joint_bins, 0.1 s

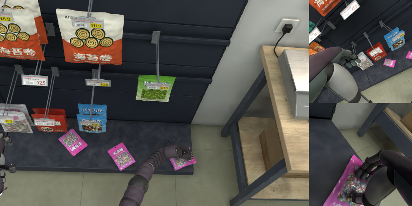R joints 20 92 -43 33 -14 26 69, 693 -615 19, 0 0 -100, 40 -92 0, 34, tips 15 17 139, 21 67 140, 4 67 140, -12 68 136, -27 71 121. L joints -42 -13 17 81 -40 104 44, 320 172 860, 0 0 -100, -100 -9 0, 114, tips 15 24 137, 21 -109 141, 4 -109 140, -13 -110 136, -28 -111 118. Torso joints 19. Camera -78 -208 1960, 51 -11 -85, -1 -99 12

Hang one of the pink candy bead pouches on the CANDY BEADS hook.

122 130 121 133 132 134 144 80 128 128 128 128 128 128 128 128 128 128 128 128 128 128 128 128 128 128 128 128 128 128 255 128 128 128 128 128 128 128 128 128 128 128 128 128 128 128 128
